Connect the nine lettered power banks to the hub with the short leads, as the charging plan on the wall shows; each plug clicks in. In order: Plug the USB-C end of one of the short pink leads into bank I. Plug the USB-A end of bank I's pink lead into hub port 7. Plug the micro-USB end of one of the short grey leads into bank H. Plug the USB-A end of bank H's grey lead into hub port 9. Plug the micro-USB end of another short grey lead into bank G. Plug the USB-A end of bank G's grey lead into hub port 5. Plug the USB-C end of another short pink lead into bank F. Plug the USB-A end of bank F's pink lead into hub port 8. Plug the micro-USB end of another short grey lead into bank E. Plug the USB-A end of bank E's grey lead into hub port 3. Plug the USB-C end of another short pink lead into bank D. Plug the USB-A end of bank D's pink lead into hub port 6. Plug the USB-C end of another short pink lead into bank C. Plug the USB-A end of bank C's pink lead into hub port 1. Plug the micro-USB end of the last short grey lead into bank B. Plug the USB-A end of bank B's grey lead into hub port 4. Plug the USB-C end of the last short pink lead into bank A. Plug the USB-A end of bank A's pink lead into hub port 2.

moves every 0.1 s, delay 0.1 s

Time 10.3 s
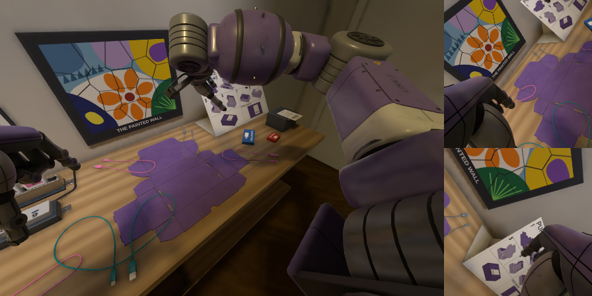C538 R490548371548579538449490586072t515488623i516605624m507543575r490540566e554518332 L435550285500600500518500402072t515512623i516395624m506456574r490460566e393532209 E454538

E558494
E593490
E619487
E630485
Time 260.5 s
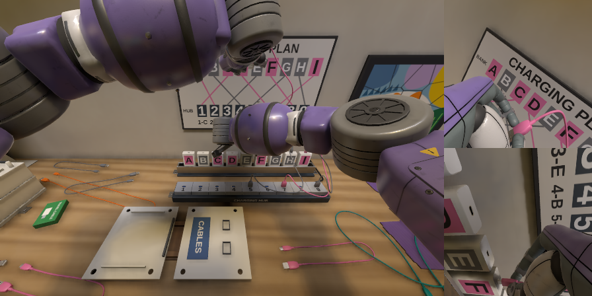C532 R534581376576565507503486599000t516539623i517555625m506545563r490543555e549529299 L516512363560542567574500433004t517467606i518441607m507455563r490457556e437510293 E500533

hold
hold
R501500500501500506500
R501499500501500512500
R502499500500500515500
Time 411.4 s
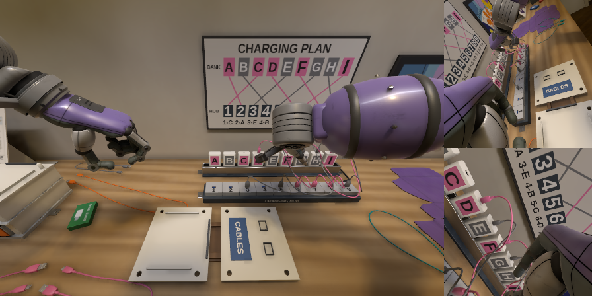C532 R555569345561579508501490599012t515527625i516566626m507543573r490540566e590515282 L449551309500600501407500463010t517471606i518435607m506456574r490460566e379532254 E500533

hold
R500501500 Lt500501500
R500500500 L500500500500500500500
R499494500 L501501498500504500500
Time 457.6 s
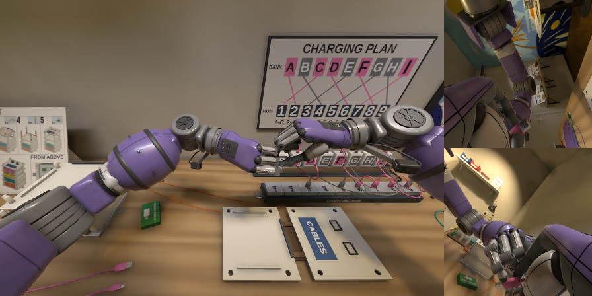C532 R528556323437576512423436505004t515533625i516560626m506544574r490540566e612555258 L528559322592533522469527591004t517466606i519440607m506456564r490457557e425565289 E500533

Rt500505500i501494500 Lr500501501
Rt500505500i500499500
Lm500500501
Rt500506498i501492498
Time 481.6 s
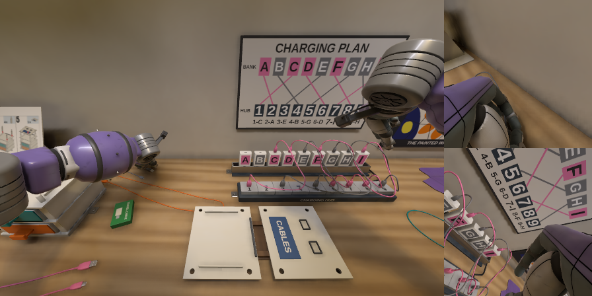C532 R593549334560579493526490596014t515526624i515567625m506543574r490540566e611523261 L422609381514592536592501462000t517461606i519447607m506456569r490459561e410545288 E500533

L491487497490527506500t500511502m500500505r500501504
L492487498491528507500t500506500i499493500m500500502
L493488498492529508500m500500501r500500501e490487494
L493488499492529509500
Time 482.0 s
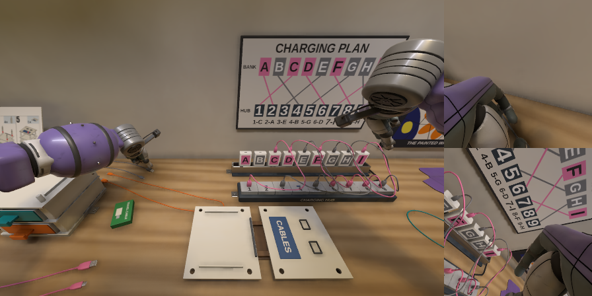C532 R593549334560579493526489596014t515526624i515567625m506543574r490540566e611523261 L419604379515597517571501430013t517473607i518434608m506456574r490460566e404541284 E500533

L493488499493528510500i500501500
L493488500494529510500
L494488500495529511500
L494488501497529511500
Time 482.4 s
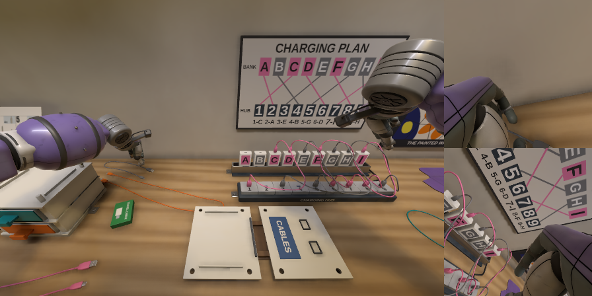C532 R593549334560579493526489596014t515526624i515567625m506543574r490540566e611523261 L415600378505600503537501407013t517473606i518434608m506456574r490460566e402537283 E500533

L494489502498528511500
L493489503499528512500
L495489503500528512500
L494490503501528512500
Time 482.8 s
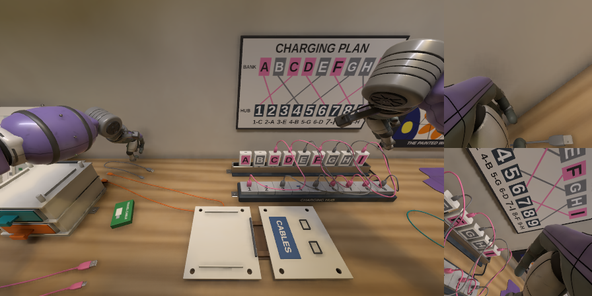C532 R593549334560579493526489596014t515526624i515567625m506543574r490540566e611523261 L412595379489599501497501400013t517473606i518434608m506456574r490460566e401536282 E500533

L494493504502527511500e500499501
L495499504502524512500
L498512505503516511500
L500526505503509510500
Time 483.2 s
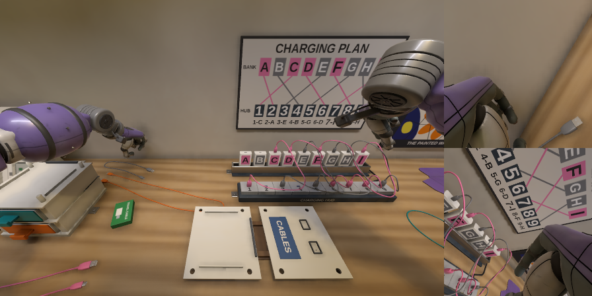C532 R593550334560579493526489596014t515526624i515567625m506543574r490540566e611523261 L410593381475596510463500407013t517473606i518434608m506456574r490460566e401536282 E500533

L500527506503504508500
L500521506503501506500
L500512504
hold
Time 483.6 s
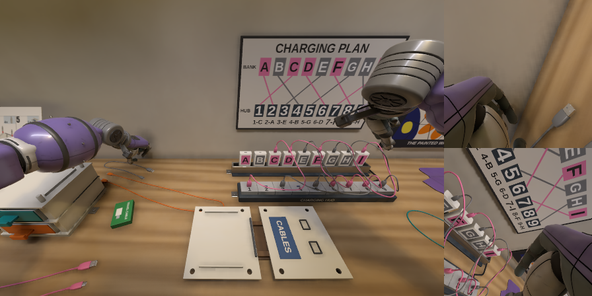C532 R593550334560579493526490596014t515526624i515567625m506543574r490540566e611523261 L410603383466593515458500409013t517473606i518434608m506456574r490460566e403541283 E500533

L500500500
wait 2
L503502498
L508504495
L514507492
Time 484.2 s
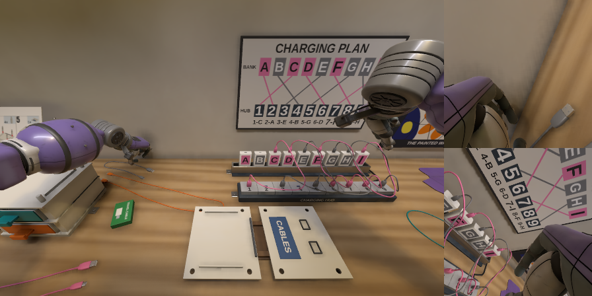C532 R593550334560579493526489596014t515526624i515567625m506543574r490540566e611523261 L410603383466593516458500409013t517473606i518434608m506456574r490460566e403541283 E500533

L518509490500501500500
L520511489e497499499
L517512490e498498499
L512512493
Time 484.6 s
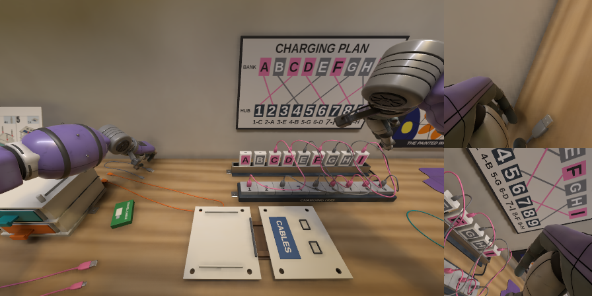C532 R593550334560579493526490596014t515526624i515567625m506543574r490540566e611523261 L417607380466593516457500410013t517473606i518434608m506456574r490460566e402541282 E500533

L506511497
L502510499500500500500
L501507500
hold
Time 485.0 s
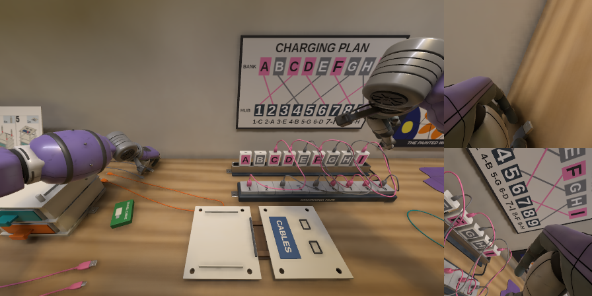C532 R593549334560579493526489596014t515526624i515567625m506543574r490540566e611523261 L420610378466593516457500410013t517473606i518434608m506456574r490460566e402542282 E500533

hold
hold
L499505500500501500500t500499500
L499508500500502501500t500497499i500503499r500500499
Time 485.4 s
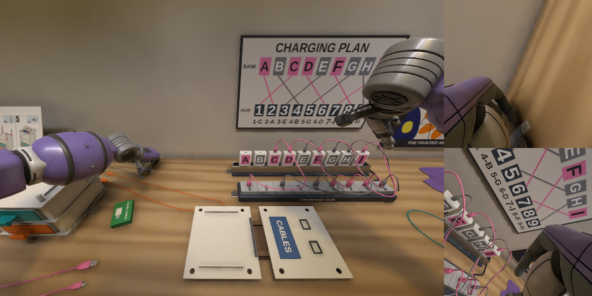C532 R593549334560579493526489596014t515526624i515567625m506543574r490540566e611523261 L420612378466593516457500410013t517473606i518434608m506456574r490460566e402542282 E500533

L499507500t500498500i500502500r500499500
L499505499500501500500t500495500i500504500
L499505499i500504501r500500501
L499505499
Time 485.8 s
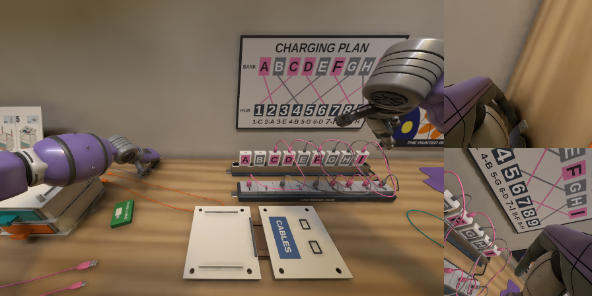C532 R593549334560580493526489596014t515526624i515567625m506543574r490540566e611523261 L420613378466592517456500410008t517469606i518437607m506457574r490459566e402543283 E500533

Lt501498500i500504501
Lt501498500
Lt501501500i500501500
Lt501497498i501504498m500500498r500500497
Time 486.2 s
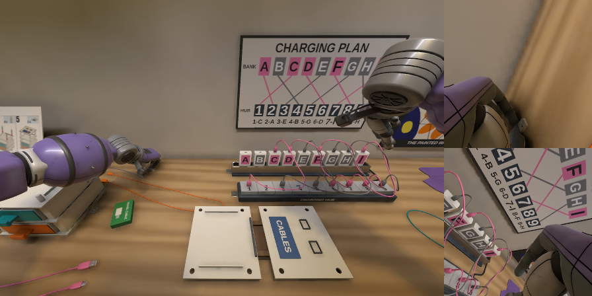C532 R593549334560579493526489596014t515526624i515567625m506543574r490540566e611523261 L420613378466593518455501410005t517467606i518439607m506457574r490460566e402543283 E500533

Lt501494497i501507497m500500497
Lt501493497i501507497m500500497r500500497
Lt501492497i501508497m500500497r500500497
Lm500500497r500500497
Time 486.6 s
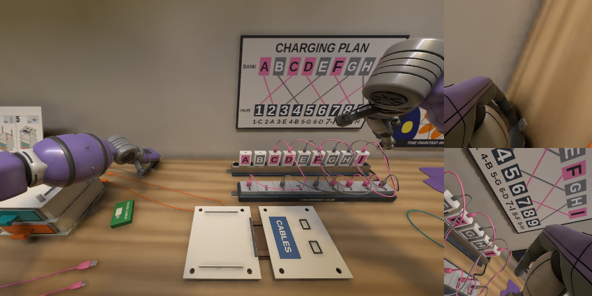C532 R593549334560579493526489596014t515526624i515567625m506543574r490540566e611523261 L420613378466593518455501410004t517467605i518440606m507456571r490460563e402543283 E500533

Lm500500497r500500497
Lm500500497r500500497
hold
Lm500500497r500499497
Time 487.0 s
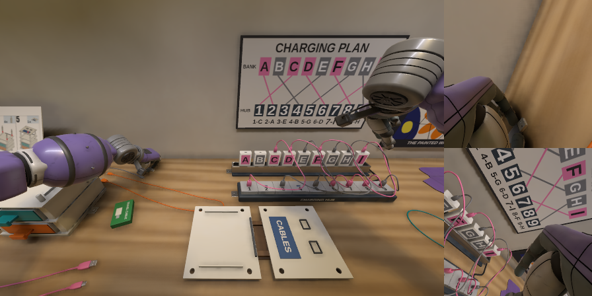C532 R593549334560579493526489596014t515526624i515567625m506543574r490540566e611523261 L420613378466593518455501410004t517466605i518439606m507456568r490460560e402543283 E500533

L499504499
L499501499
L499495499m500499498r500499499
L499485499
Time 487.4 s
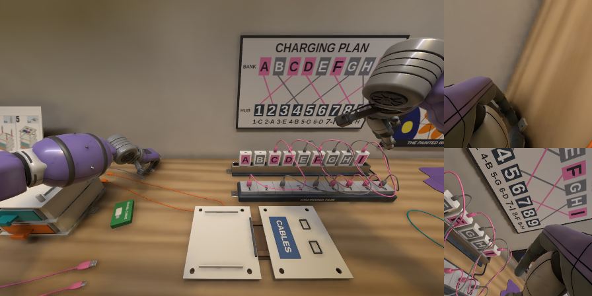C532 R593549334560579493526489596014t515526624i515567625m506543574r490540566e611523261 L420613378466593517455500410004t517467606i518440607m507456565r490459557e402543282 E500533

L500472500t501494497i501507497m500499498r500499499
L502457500500501500500t501497499i501504499r500499499
L504446499501504502500e493474495
L509440496503508504500t500497499e491471492
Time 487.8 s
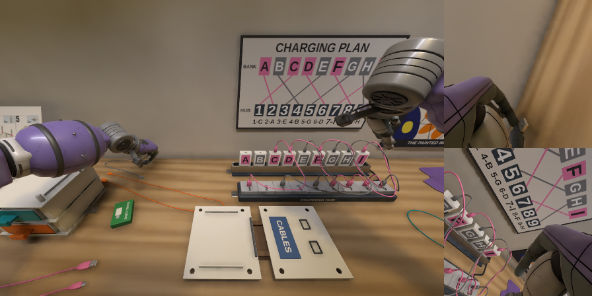C532 R594549334560579493526490596014t515526624i515567625m506543574r490540566e611523261 L420599378466592518454500411004t518467606i518440607m507455563r490457556e400539281 E500533

L514441493505512506500m500500501r500500501e490474490
L518440491506515508500t500497498e492474489
L518440490507516509500t500496498i500504498
L519440490507516510500t500495497i500505497
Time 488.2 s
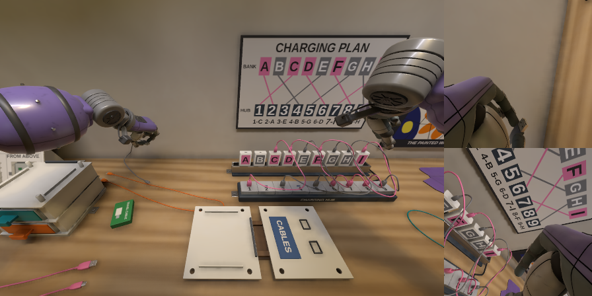C532 R594549334560579493526490596014t515526624i515567625m506543574r490540566e611523261 L426575376462587531439502421004t518467606i519440607m507455563r490457557e396527277 E500533

L519442490507516509500t501494497i501506497m500500499r500500499
L519442491508516508500t500493497i501507497e497480491
L518441491509517507500t500494497i501506497e497480490
L518440490510517507500t500496498i501504498e498482491
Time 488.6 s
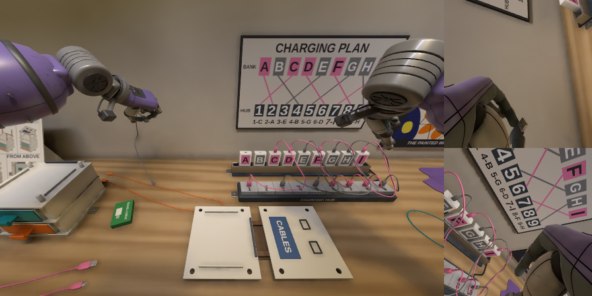C532 R593549334560579493526490596014t515526624i515567625m506543574r490540566e611523261 L434550372460577550423501437004t517467606i518440607m507455563r490457556e394519273 E500533

L518440490510517506500t500497498i500503498e499484492
L517441490510516506500m500500501e500485493
L518443490510516505500i501504498e502485495
L523449488511517505500
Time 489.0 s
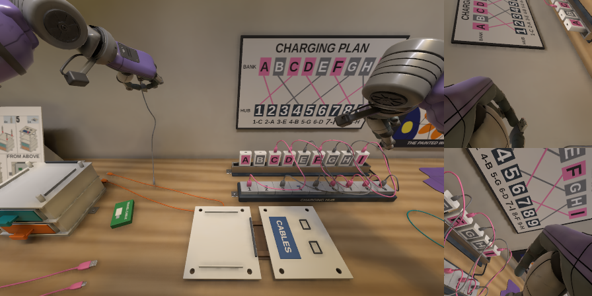C532 R593549334560579493526489596014t515526624i515567625m506543574r490540566e611523261 L440528369467567567411501455004t517467606i518440607m507455563r490457556e393512269 E500533

L531454486511518504500
L540466482511519502500t501496498
L547473479512520501500t500498499m500500499
L550479477512519501500t500497498e503498502
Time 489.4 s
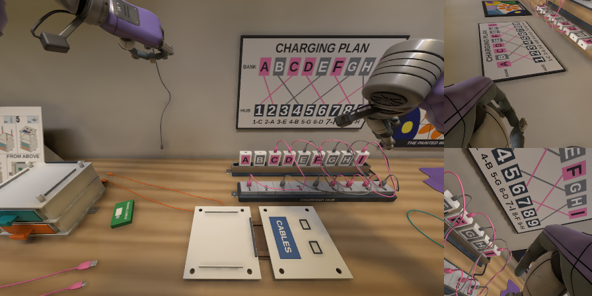C532 R593549334560579493526490596014t515526624i515567625m506543574r490540566e611523261 L456507363486552584402501482004t518467606i519440607m507455563r490457556e394508268 E500533

L551479477512520501500e506496504
L552479476512520500500t500497499e508497507
L551479477511520499500e511499511
L551479478511520498500t500496498i500505498e513500513
